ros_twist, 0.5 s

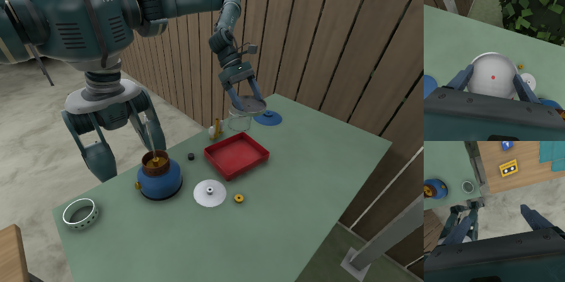R 322 -446 454, 0 0 -100, 0 -100 0, 110. L 489 302 234, 67 2 -75, 4 -100 1, 88. Base. Camera 858 -179 570, -58 50 -65, 65 76 0

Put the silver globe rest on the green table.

right_twist: {linear: {x: 0.000, y: 0.000, z: 0.000}, angular: {x: 0.00, y: 0.00, z: 0.00}}
right_gripper: {position: 0.110}
left_twist: {linear: {x: 0.060, y: 0.250, z: -0.128}, angular: {x: 0.01, y: 0.00, z: 0.63}}
left_gripper: {position: 0.090}
cmd_vel: {linear: {x: 0.000, y: 0.000}, angular: {z: 0.000}}
